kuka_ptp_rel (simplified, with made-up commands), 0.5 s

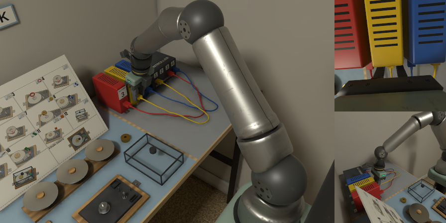R joints 15 40 -2 87 9 41 -24, 648 -168 52, 23 0 -97, 2 -100 0, 30. Torso joints 437. Base. Camera -43 452 725, 51 -58 -64, -78 -63 -5

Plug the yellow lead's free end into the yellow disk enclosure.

PTP_REL {A1 0.05, A2 -7.11, A3 -0.66, A4 2.50, A5 -0.96, A6 5.50, A7 0.37}
GRIP(36.7)
